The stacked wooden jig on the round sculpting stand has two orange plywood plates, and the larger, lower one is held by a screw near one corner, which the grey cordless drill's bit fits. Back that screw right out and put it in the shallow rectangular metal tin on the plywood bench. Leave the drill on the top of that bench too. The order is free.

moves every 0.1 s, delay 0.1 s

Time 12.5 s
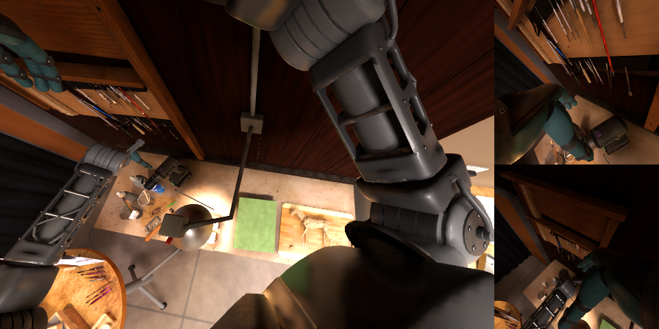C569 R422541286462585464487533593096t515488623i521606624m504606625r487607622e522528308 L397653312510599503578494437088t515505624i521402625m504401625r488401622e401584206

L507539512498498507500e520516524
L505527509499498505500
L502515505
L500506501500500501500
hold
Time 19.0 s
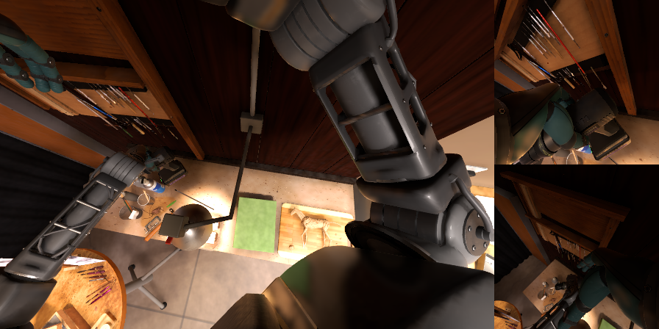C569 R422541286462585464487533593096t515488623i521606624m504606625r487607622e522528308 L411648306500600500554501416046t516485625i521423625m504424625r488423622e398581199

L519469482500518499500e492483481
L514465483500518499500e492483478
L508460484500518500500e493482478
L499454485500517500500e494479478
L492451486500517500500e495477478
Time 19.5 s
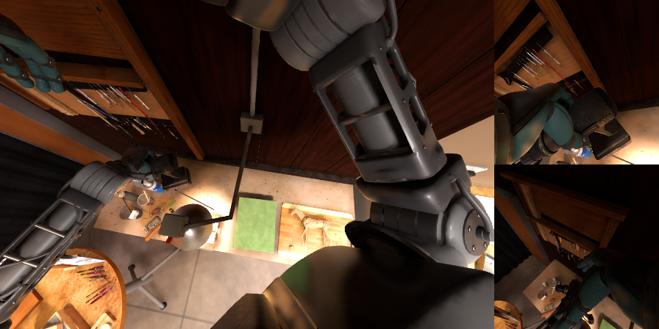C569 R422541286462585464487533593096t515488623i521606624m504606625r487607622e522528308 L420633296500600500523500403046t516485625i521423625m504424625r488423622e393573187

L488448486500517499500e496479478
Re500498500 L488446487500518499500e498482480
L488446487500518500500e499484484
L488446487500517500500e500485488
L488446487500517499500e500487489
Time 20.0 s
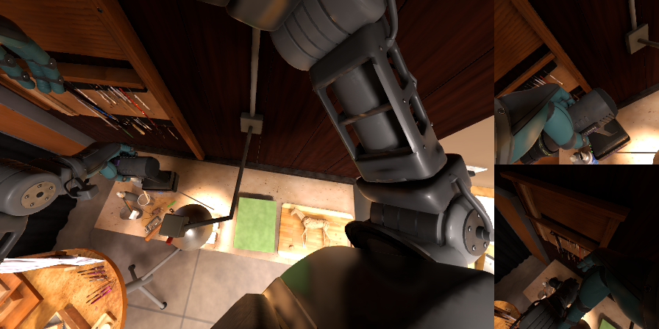C569 R422541286462585464487533593096t515488623i521606624m504606625r487607622e522528308 L416609288499600500492500400046t515485625i521423625m504424625r488423622e391564176

L487446486500517499500e500490492
L488447487500517500500e501487498
L488447487499517500500e501488501
L488447486499517499500e502487504
L488447487500517499500e502487507
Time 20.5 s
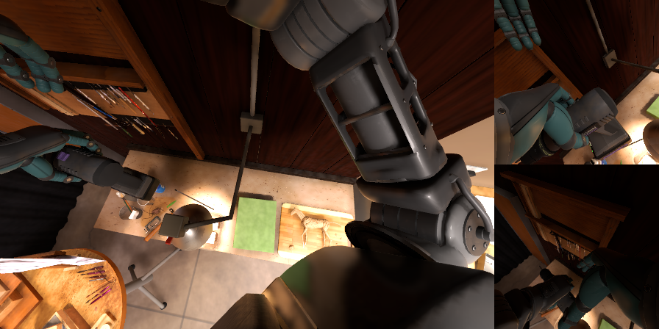C569 R422541286462585464487533593096t515488623i521606624m504606625r487607622e522528308 L410583281499600500461500408046t515485625i521423625m504424625r488423622e392558173

L488448486500517500500e503485509
L489447487500517500500e504482513
L489449487499516500500t500457485e505483513
L491455489499515500500e505484516
L493467492500511500500e504488512
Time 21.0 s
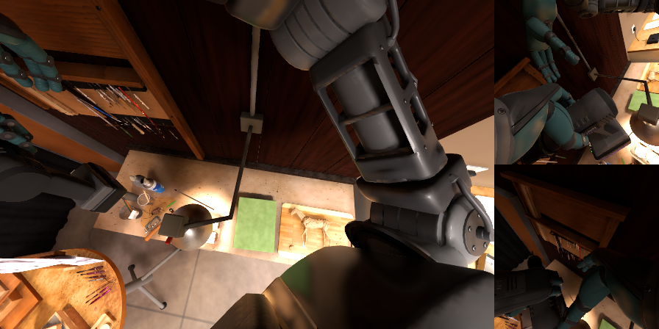C569 R422541286462585464487533593096t515488623i521606624m504606625r487607622e522528308 L404558273500600500435500424046t515485625i521423625m504424625r488423622e393550178

L495479496500506500500e503494508
L498489499e502497504
Le502496501
hold
L499495500
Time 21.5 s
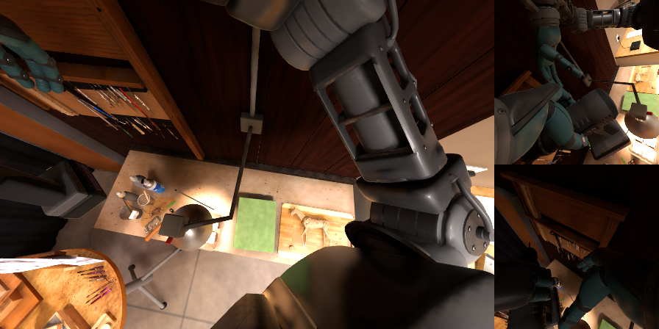C569 R422541286462585464487533593096t515488623i521606624m504606625r487607622e522528308 L402550271500600500427500432046t514485624i521424625m504424625r488423622e394547181

hold
B501500504
B502502512
B504504520
Lt503457485r500507499 B507505529
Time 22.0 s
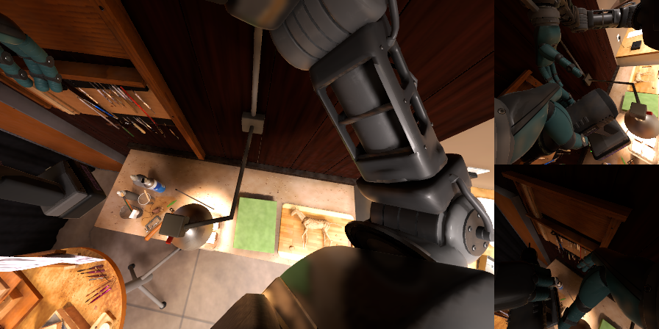C569 R422541286462585464487533593096t515488623i521606624m504606625r487607622e522528308 L402550271500600501427500431046t514485624i521423625m504423625r488422622e394547181

B509507536
B511508544
B513509551
B515510558
B517511564
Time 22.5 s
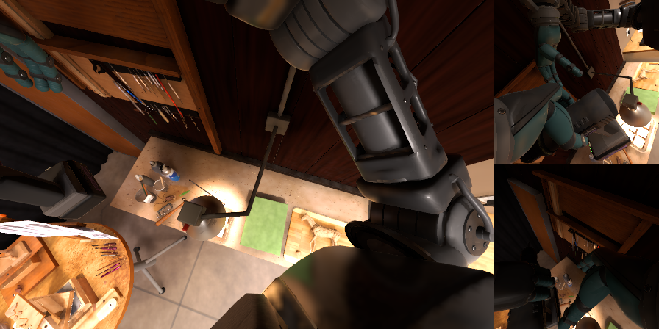C569 R422541286462586464487533593096t515488623i521606624m504606625r487607622e522528308 L402550271500600501427500431046t514485624i521423625m504423625r487422622e394547181

B520511569
B523511574
B525510578
B526509581
B528508583
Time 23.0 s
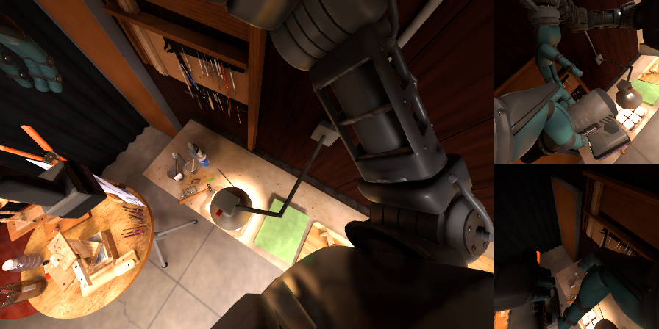C569 R422541286462585464487533593096t515488623i521606624m504606625r487607622e522528308 L402550271500600501427500431046t514485624i521423625m504424625r487423622e394547181

B529507584
B530505585
B530503585
B530501584
B529499582
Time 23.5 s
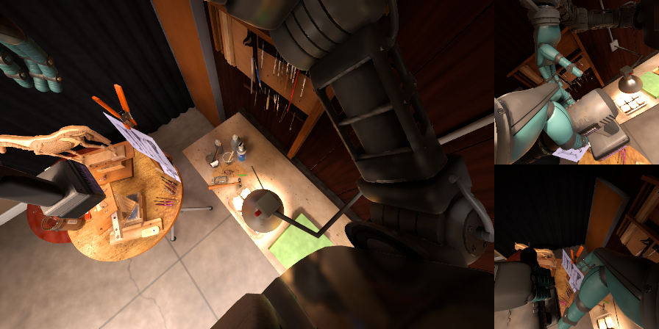C569 R422541286462586464487533593096t515488623i521606624m504606625r487607622e522528308 L402550271500600501427500431046t514485624i521423625m504424625r487423622e394547181

B527497579
Lt504457485 B526496576
B524496572
B521495567
B518493560
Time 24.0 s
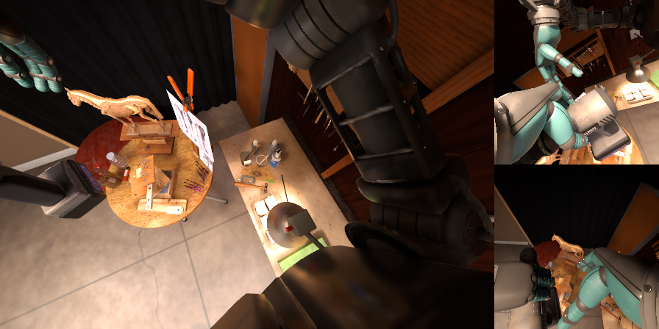C569 R422541286462586464487533593096t515488623i521606624m504606625r487607622e522528308 L402549271500600501427500431046t515485624i521423625m504424625r487423622e394547181

B516493554
B514495547
B511495540
B508495532
B506497524
